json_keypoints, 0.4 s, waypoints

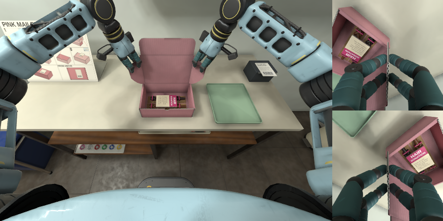R 571 -144 953, 16 20 -97, -76 65 1, 0, tips 18 -6 131, 19 8 131, -19 8 131, -19 -6 131. L 568 136 952, 16 -19 -97, 76 65 -1, 0, tips 19 7 131, 19 -7 131, -19 -8 131, -19 7 130. Base. Head 0 56. Camera 126 0 1281, 55 0 -83, 0 -100 0
{"right": {"points": [551.6, -168.0, 1068.9, 578.5, -150.8, 952.7, 563.2, -137.9, 952.9], "thumb": [18.5, -6.1, 130.9], "index": [18.6, 7.9, 130.6], "middle": [-18.6, 8.5, 130.7], "ring": [-18.6, -5.7, 130.5]}, "left": {"points": [549.3, 158.9, 1068.5, 575.7, 142.6, 952.1, 560.6, 129.5, 952.3], "thumb": [19.0, 7.3, 131.1], "index": [18.6, -6.8, 130.8], "middle": [-18.6, -7.6, 130.6], "ring": [-18.6, 6.7, 130.3]}, "base": [0.0, 0.0, 0.000], "head": [-0.001, 0.980]}

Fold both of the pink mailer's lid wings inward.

{"right": {"points": [527.0, -136.4, 1068.0, 560.3, -135.9, 952.2, 554.1, -116.8, 952.3], "thumb": [18.5, 2.6, 127.1], "index": [18.6, -4.5, 124.8], "middle": [-18.6, -3.8, 124.9], "ring": [-18.6, 6.1, 124.7]}, "left": {"points": [524.6, 127.4, 1068.2, 557.7, 127.3, 952.5, 551.7, 108.1, 952.5], "thumb": [18.9, -1.2, 127.6], "index": [18.6, 4.4, 125.4], "middle": [-18.6, 4.3, 124.8], "ring": [-18.6, -4.1, 124.8]}, "base": [-0.1, 0.2, 0.000]}
